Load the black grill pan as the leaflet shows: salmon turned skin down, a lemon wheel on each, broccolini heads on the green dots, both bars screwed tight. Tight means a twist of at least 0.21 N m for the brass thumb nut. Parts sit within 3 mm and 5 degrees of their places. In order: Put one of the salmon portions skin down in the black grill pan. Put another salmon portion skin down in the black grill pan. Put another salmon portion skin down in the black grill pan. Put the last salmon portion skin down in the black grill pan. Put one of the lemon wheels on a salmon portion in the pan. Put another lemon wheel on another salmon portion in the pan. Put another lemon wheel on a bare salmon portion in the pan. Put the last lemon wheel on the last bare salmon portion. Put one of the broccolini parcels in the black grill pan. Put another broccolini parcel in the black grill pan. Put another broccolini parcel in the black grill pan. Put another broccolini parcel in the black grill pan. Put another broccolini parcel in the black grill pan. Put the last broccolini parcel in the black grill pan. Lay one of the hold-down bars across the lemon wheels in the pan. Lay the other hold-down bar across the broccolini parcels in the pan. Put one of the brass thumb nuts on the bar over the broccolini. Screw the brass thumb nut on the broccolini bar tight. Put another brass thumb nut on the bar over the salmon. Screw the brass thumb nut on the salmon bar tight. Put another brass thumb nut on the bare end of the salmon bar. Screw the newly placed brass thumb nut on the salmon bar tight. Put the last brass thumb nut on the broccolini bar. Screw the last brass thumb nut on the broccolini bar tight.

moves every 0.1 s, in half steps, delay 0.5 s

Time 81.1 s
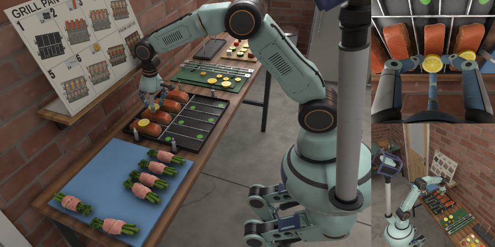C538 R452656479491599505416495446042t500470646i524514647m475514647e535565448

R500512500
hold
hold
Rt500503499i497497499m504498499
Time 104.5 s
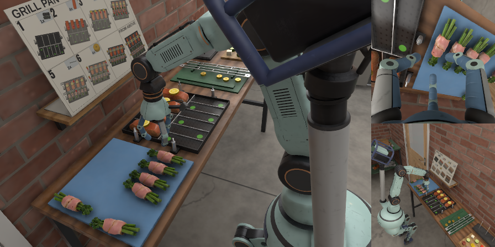C538 R464648420497600495446494416058t500463647i532519647m468518647e534549386

hold
R500502500
R498508501
R497518499
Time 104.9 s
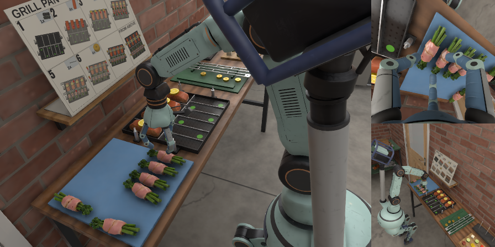C538 R466650414496600492454491411058t500463647i532519647m468518647e537547383

R499534498
R501544497
R498544497
R498538497
R499530498
R500520500
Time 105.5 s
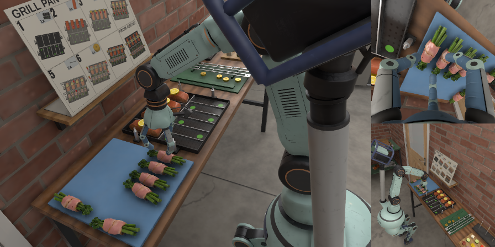C538 R466653414496600493455491411058t500463647i532519647m468518647e536548384

R500510500
hold
hold
Rt500505500i497498501m503498501
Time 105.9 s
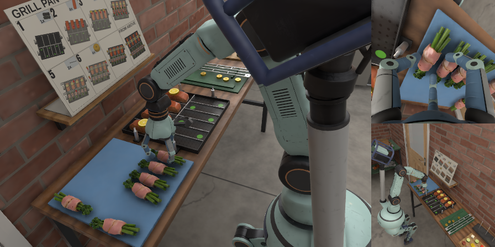C538 R466661414496600492455491411058t500463647i532519647m468518647e532549386

hold
Rm504498500
Ri496498500m505498500
Ri496497499m505498499
Ri496497499m504497499
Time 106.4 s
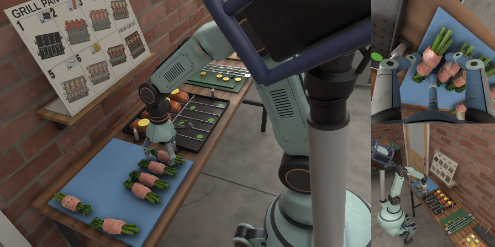C538 R466664413496600493455491411058t500463647i532519647m468518647e531550386

Ri496497499m504497499
Rt500501500i496498500m504497499
Rt500502500i497498500
Rt500503499i497498500m503497499
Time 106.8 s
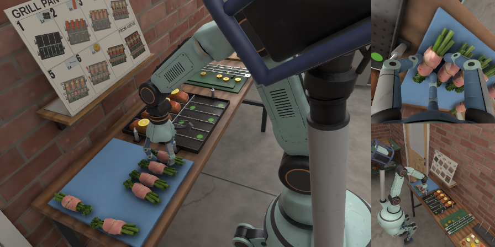C538 R466664413496600493455491411048t500468647i528516648m473516648e531550386

Rt500504500i497497500m503497500
Rt500505499i496496499
R500498500i496495499m503496500
R500488500
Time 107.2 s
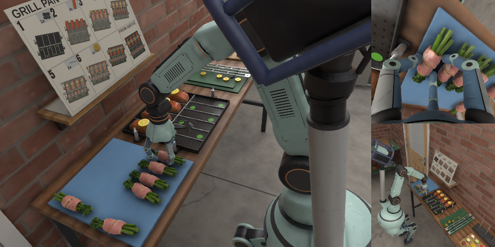C538 R466664413496600493455491411044t500467647i525514647m476514647e531550386

R500476500
R501460502500506500500
R503446505501514497500
R507442514502528496500
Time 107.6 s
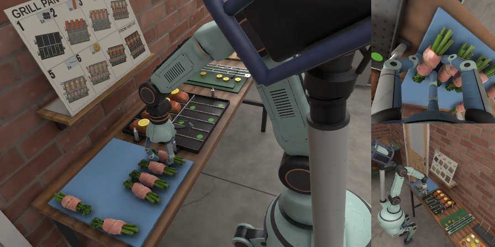C538 R466664413496600493455491411041t500467647i522513647m478513648e531550386

R513448530502544496500
R522456550502564496500
R531466571503580493500
R540482589503590493500
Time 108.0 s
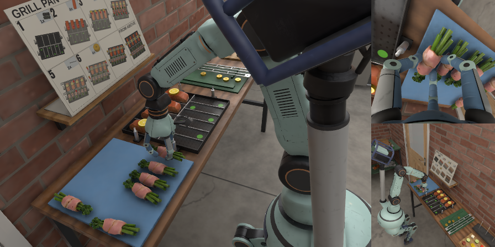C538 R466656414496600493450492414040t500467647i522513648m478513648e535548384

R547498599503596493500
R552508602504600495500
R556514605504606495500
R554516606505606497500
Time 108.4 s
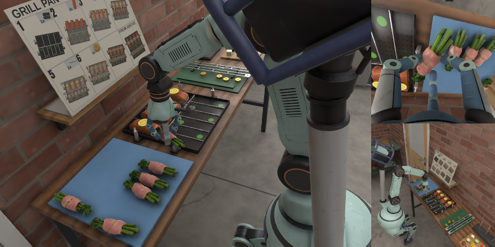C538 R471646424497600496417495444040t500467647i522513648m478513648e539547384

R554516606507604496500
R555516607508604497500
R555516607507606500500
R554516606507604500500
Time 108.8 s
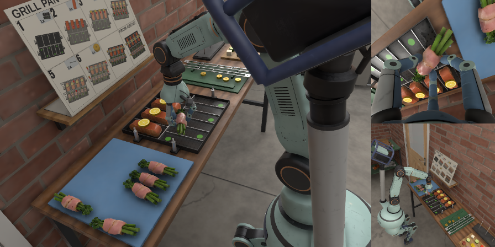C538 R482647446499600499401499517040t500467647i522513648m478513648e537548389

R555518607507606500500
R552518602508600502500
R547518591508590502500
R540518577508576502500
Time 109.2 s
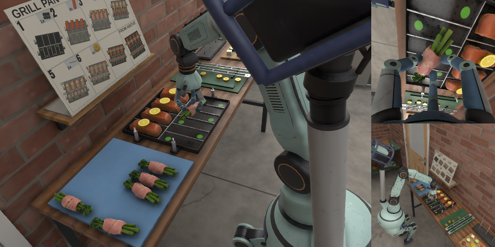C538 R494650469501600503442498582040t500467647i522513648m478513648e534552399

R531518561507560503500
R518516538506538501500
R510512522503522501500
R505506511
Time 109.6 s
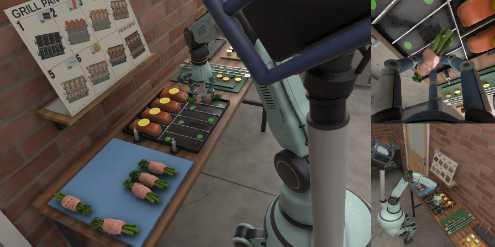C538 R504653489503600505505495600040t500467647i522513648m478513648e533556410

hold
hold
hold
R498508501499500498500
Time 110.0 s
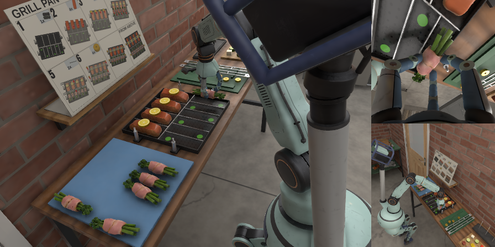C538 R510657501504600507545492589040t500467647i522513648m478513648e533562420

R498518501498500497500
R498528501498500497500
R500532500
R500528500
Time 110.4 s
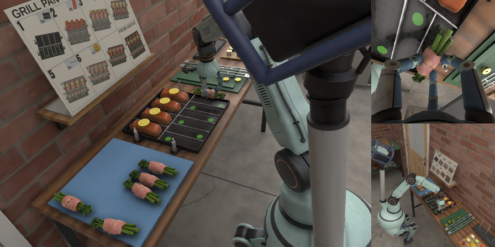C538 R511657501504600507545492589040t500467647i522513648m478513648e533562420

R500518500500500500500
R499508498
hold
R500502500t500502499i500499499m499500499
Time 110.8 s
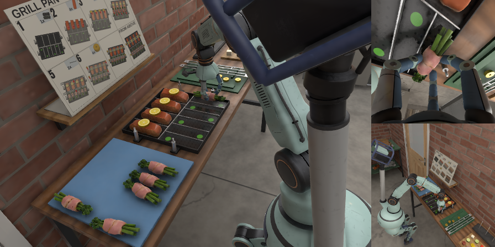C538 R510663502506600506545492589040t500467647i522513648m478513648e532564422

Rt500502498m498501499
hold
Rt500501500i500500501m500500501
Rt500499501i501500501
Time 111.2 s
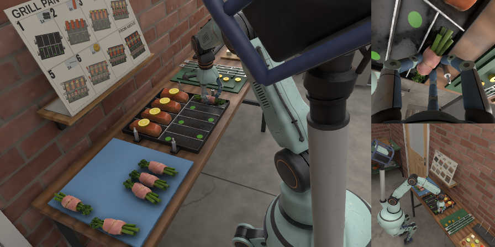C538 R510665501506600506545492589040t500467647i522513647m478513648e531565423

Rt500497501i503502501m498501501
Rt500495500i505503500m496502500
Rt500494500i512506500m489506499
Rt500498499i512506499m491505498
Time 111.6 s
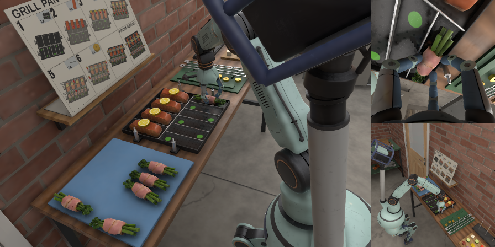C538 R510665501506600506545492589042t500466646i522513647m477514647e531565423

Rt500503500i511505499m496502499
hold
Rt500503500m501499500
Ri502501500m501499500
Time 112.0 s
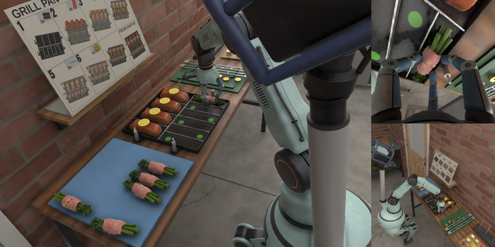C538 R510665501506600506545492589051t500461647i525515647m473516648e531565423

Rt500505498i494497499m506497498
Rt500508498i488494498m510494497
R500498500t500509498i487493498m511494497
R500488500t500503499i494497499m504497499
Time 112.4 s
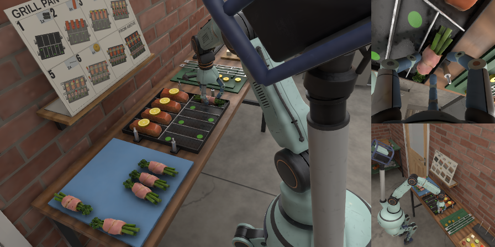C538 R510665501506600506545492589060t500464647i535520646m468518647e531565423

R499476498t500496501i502501501m496502501
R495462489t500493501i507503502m491504502
R487454477t500493501m491505502
R475456452498500501500t500496501
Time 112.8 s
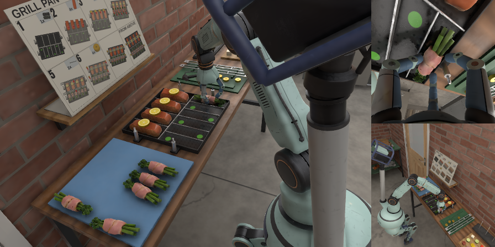C538 R510665501506600506545492589043t500470645i527516645m477514644e531565423

R464464428
R454476406497500502500
R446484394
R442486389496500501500
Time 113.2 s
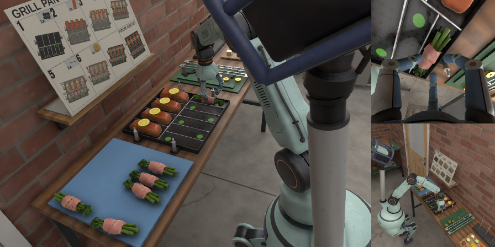C538 R509658499506600506545492589054t500464646i530518646m471517646e532562419

R443488387497500502500
R444490388495500503500
R442490385
R442492385495500503500
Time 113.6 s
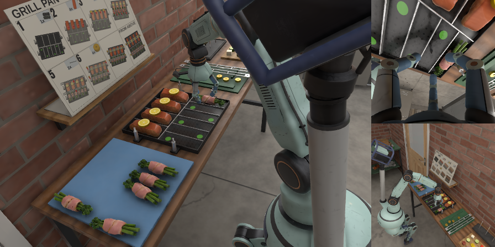C538 R501652483505600505545493589058t500463647i532518646m468519646e532556409

R444492388495498503500
R444494388
R443498387497500502500
R441500388495500503500
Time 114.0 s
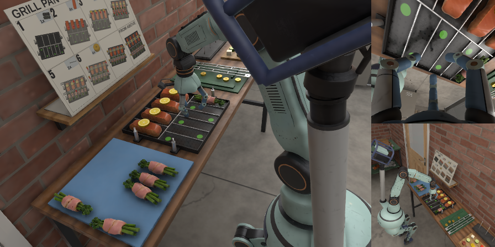C538 R487649455503600504545495589058t500463647i532518646m468519646e535550392

R445504393
R452508407497500502500
R459510421
R472512447497500502500
